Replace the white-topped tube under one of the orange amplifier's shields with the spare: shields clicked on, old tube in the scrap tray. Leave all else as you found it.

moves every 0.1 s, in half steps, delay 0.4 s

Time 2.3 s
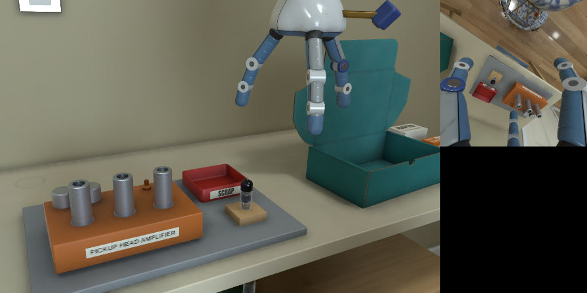C520 R529535380500600499415500447142t500418647i571541647m429541647e582452322

hold
R488504505500504500500t500506500i495497500m505497500
R466512513500510500500t500512500i490494500m510494500
R439522523500520500500t500511500i490494500m510494500
R418532533500528500500t500509499i491495499m509495499
R406536538501532502500t500506500i491495500m509495500
R400538537501532502500t500505500i490495500m510495500
R400538537501534502500t500506500i490494500m510494500
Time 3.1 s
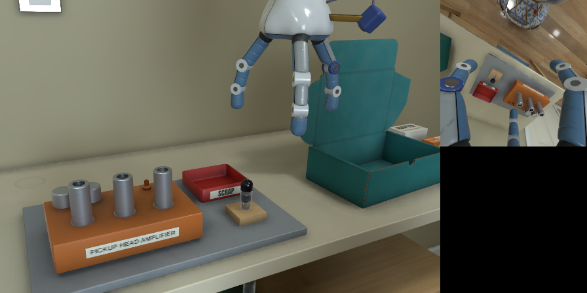C520 R524537382500600499413500452130t500427647i563536647m437536647e579453324

R400538540501534502500t500507500i490494500m510494500
R402538539503532503500t500508500i490494500m510494500
R405540536503532503500t500508500i490494500m510494500
R427542528503528503500t500508500i490494500m510494500
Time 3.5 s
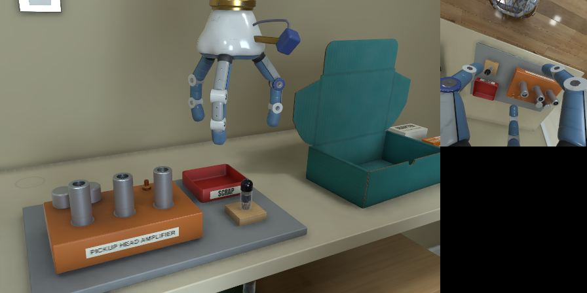C520 R504544389501600499404501473107t500436647i552530647m448530647e563459335

R457544518503520503500t500508500i490494500m510494500
R484530506t500508500i489494500m511494500
R497512503501504502500t500511500i490494500m510494500
R500502500t500512500i495497500m505497500
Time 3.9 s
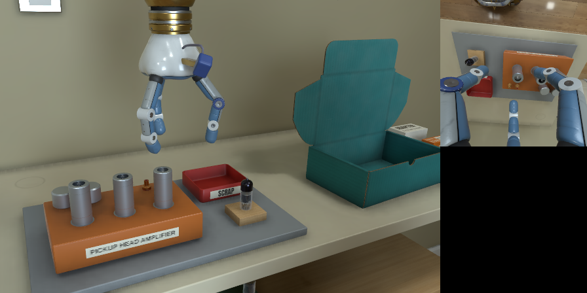C520 R483553397501600499400501497081t500446647i540523647m460523647e545472345

Rt500512500i496498500m504498500
Rt500509500
Rt500509497i486492495m514492495
R501510502t500503500i499500500m501500500
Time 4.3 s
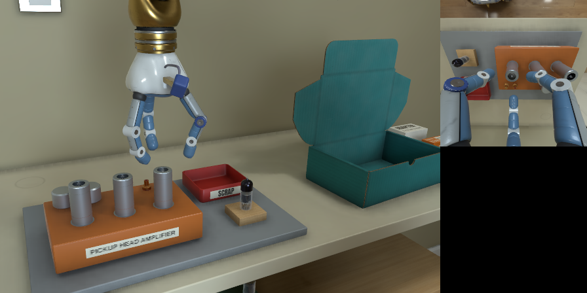C520 R480558399501600500400501504055t500457647i528516647m472516647e540477347

R504528499t500506499i495497498m505497498
R504542499t500510497i491495496m509495496
R503546497t500502501i498499501m502499501
R502540499t500501502i501500503m499500503
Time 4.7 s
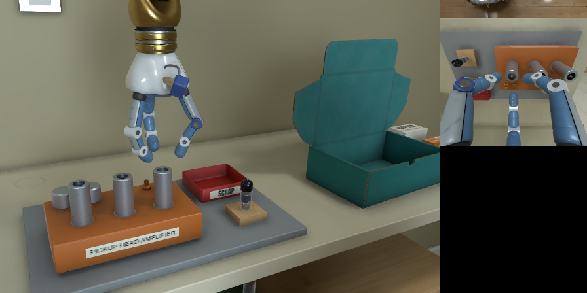C520 R480558399500600500400500504034t500470645i520511645m480511645e540477347

R502530499t500497502i506503503m494503503
R500522500t500504498i495497497m506496497
R502510499t500507498i491495496m510494496
Rt500507498i490494496m510494496
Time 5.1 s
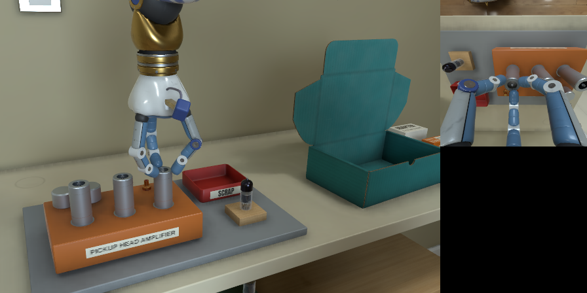C520 R480566399500600500400500504026t500475645i516510645m483511644e539479348

R500502500t500506498i491495497m510493496
Rt500507497i490495496m512493495
Rt500508497i489494495m513492494
Rt500509497
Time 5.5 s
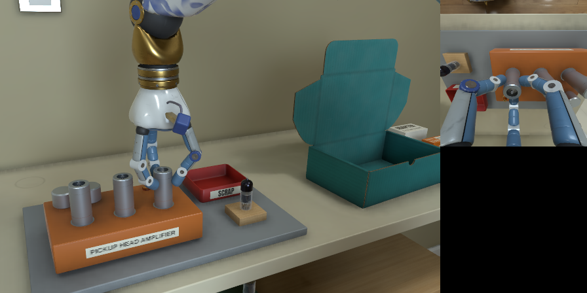C520 R480570399500600500400500504025t500478646i516509645m482511646e538480349

R502498499t500510496i487493494m514491493
R502490499i486493493m515491492
R502472499t500511495i485492492m516490491
R502450499t500512495m518489490
R500438500t500509496i488493494m514491493
R498436501
R509442498t500510496i486493493m515491492
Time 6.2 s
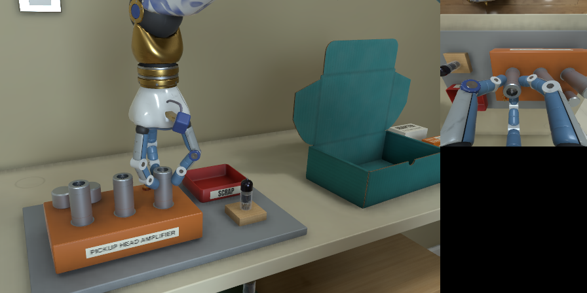C520 R480570399500600500400500504024t500478646i515509645m483511646e538480349

R523452496i487494494m514492493
R544474494
R571502487e540458473
R582526483i486493492m515491492
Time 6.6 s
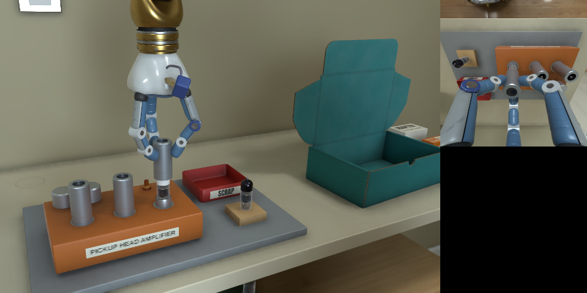C520 R480556398500600500400500504024t500478646i515508645m483510646e541477347

R578546484t500512495i484492491m517490491
R562568489t500514494i482491490m519489489
R545586491t500515493i482490489m520488488
R529592494
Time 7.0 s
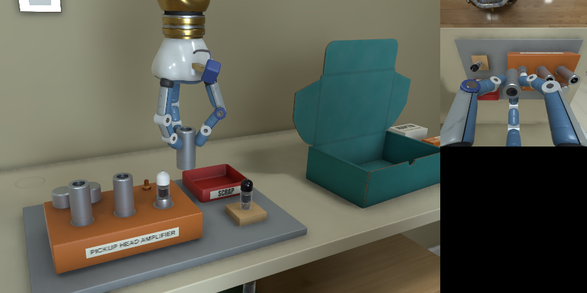C520 R492553396500600500400500504024t500478646i515509645m483510646e548470343

R516588497
R506570500
R502546499
R502526499t500508497i491495495m511494495
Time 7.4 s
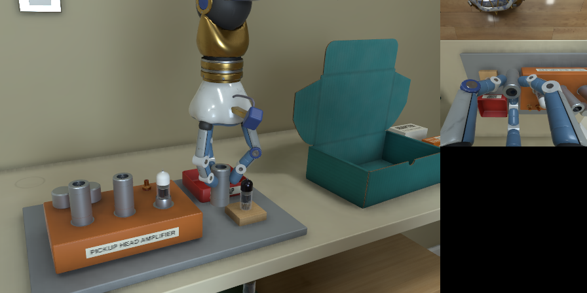C520 R504569394500600500400500504023t500478646i515508645m483510646e553466342

R500512500t500501500i499500500m501500500
Rt500499500i501500500m499500500
Rt500498500i501501500m499501500
Rt500498500i501501500m498501500
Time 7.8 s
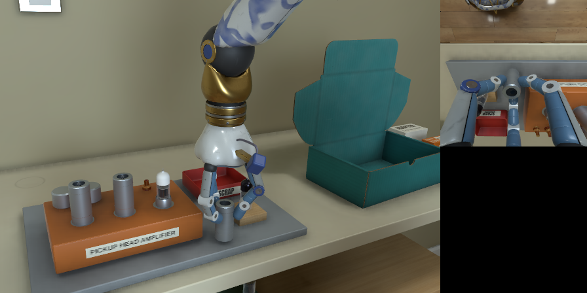C520 R505583394500600500400500504023t500478645i515508645m483510646e549470346

Rt500498500i502501500m498501500
Rt500495500i507504500m495503500
Rt500496500
R500496500t500498500i506504501m496502500
R500480500i503502501
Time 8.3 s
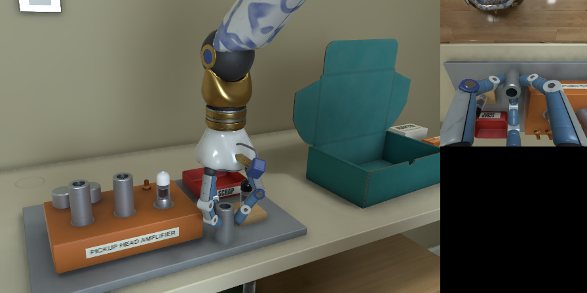C520 R505584394500600500400500504029t500475646i517510645m481511646e548471346

R500460500t500502501i499500501m502499501
R491440502t500501500i499499500m502499500
R475430505t500507498i491495497m509495497
R449434512t500501500i499499500m502499500
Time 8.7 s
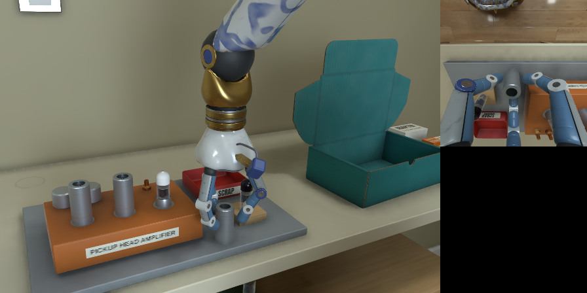C520 R505583394500600500400500504040t500471646i523513646m476514646e548470346

R428442514t500507498i492496497m508496497
R416448516t500499501i503502501m497502501
R419454516m497502501
R435472513i504502502
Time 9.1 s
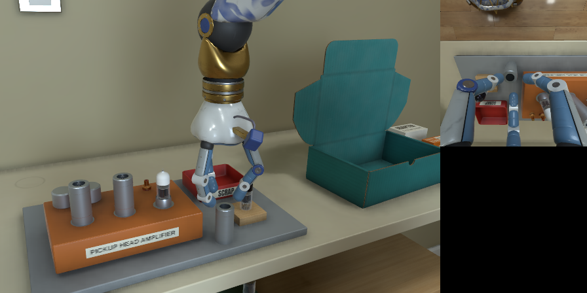C520 R503572394500600500400500504035t500473646i522512646m479512646e551467343

R457490508
R477498504
hold
hold
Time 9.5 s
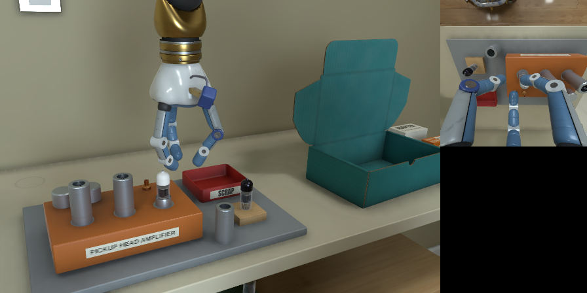C520 R487560398501600500400501504031t500476646i520512645m480512645e544473346

hold
R500516500
R500534500t500502500i498499500m501499500
R501544502t500504500i496498500m503498500
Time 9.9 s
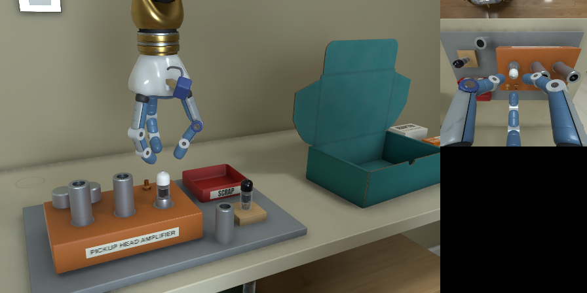C520 R481559399501600500400501504034t500475646i522513646m479512646e541477347

R501544502t500504500i496498500e489512499
R500534500t500504500i496498500m503498500
R500522500t500504500i496498500m503498500
R500514500t500504500i496497500m503498500
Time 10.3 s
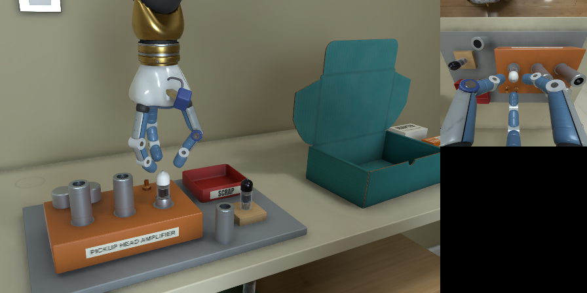C520 R481563399500600500400500504033t500476646i521512646m479512646e540478348

R500508500t500504500i496497500m503498500
Rt500504500i496497500m504498500
Rt500499500i500500499
Rt500504498i494496497m505497498
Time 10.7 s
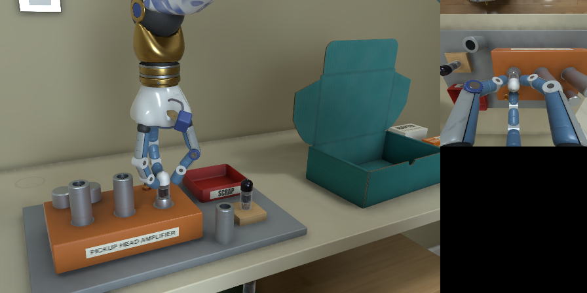C520 R481570399500600500400500504023t500481646i516510647m483510646e538480348

Rt500513493i483491490m514492491
Rt500516492i480489488m518490489
R500494500
R500484500
R500472500t500515493i480488488m518489489
R501458502502498499500t500517491i478487485m521488486
